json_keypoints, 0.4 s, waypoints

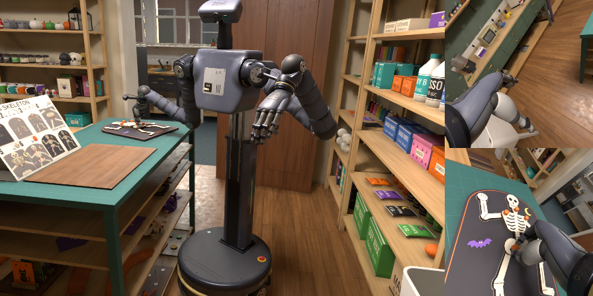R 93 -622 920, 0 0 -100, -30 -95 0, 3, tips 17 34 124, 16 59 126, 7 45 62, -10 43 56, -22 42 50. L 409 460 1126, 0 0 -100, -100 0 0, 96, tips 15 12 123, 21 -106 124, 4 -106 125, -13 -107 122, -28 -104 102. Base. Camera 1185 927 1382, -74 -60 -32, -64 77 3
{"right": {"points": [92.9, -622.3, 1040.4, 96.1, -611.1, 920.4, 89.0, -633.2, 920.4], "thumb": [17.2, 33.7, 124.4], "index": [15.6, 59.1, 126.1], "middle": [6.7, 44.9, 62.5], "ring": [-9.9, 43.2, 55.7], "little": [-21.8, 41.7, 50.5]}, "left": {"points": [408.7, 459.7, 1245.7, 350.6, 459.7, 1125.7, 466.6, 459.7, 1125.7], "thumb": [15.0, 12.0, 123.1], "index": [21.1, -105.7, 124.2], "middle": [4.0, -106.2, 125.3], "ring": [-12.6, -106.9, 121.5], "little": [-28.2, -104.4, 102.2]}, "base": [0.0, 0.0, 0.000]}

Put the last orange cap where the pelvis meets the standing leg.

{"right": {"points": [91.2, -621.7, 1029.1, 94.6, -612.5, 909.0, 88.8, -631.6, 909.1], "thumb": [17.2, 44.7, 121.4], "index": [17.8, 46.4, 121.5], "middle": [6.7, 45.0, 62.5], "ring": [-10.0, 43.5, 55.5], "little": [-21.0, 40.9, 51.2]}, "left": {"points": [409.5, 460.4, 1246.2, 351.4, 460.4, 1126.3, 467.4, 460.4, 1126.2]}, "base": [0.0, -0.2, 0.000]}
